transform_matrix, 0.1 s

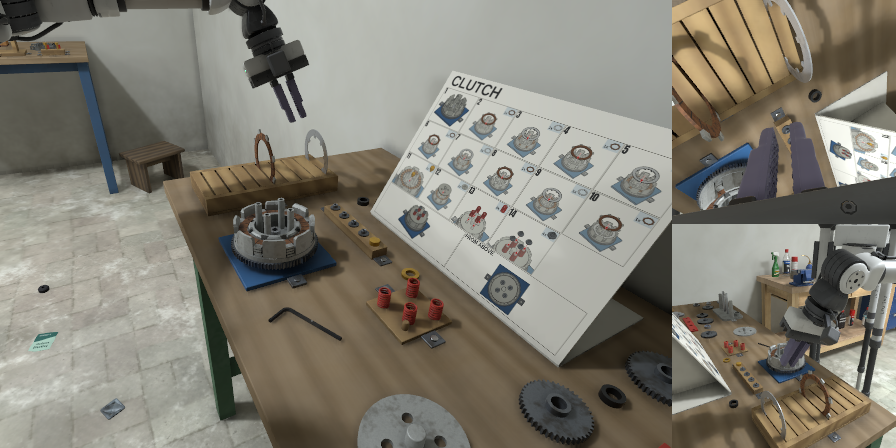R 807 -145 167, 0 -43 -90, 60 -72 34, 12. Base. Camera 71 -459 392, 83 25 -51, 31 -95 5
matrix: 0.797 0.604 0.001 0.807 0.545 -0.719 -0.432 -0.145 -0.260 0.344 -0.902 0.167; gripper: 0.012
base: 0.000 0.000 0.000

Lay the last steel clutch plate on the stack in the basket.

matrix: 0.739 0.672 -0.048 0.843 0.630 -0.714 -0.307 -0.147 -0.241 0.196 -0.951 0.166
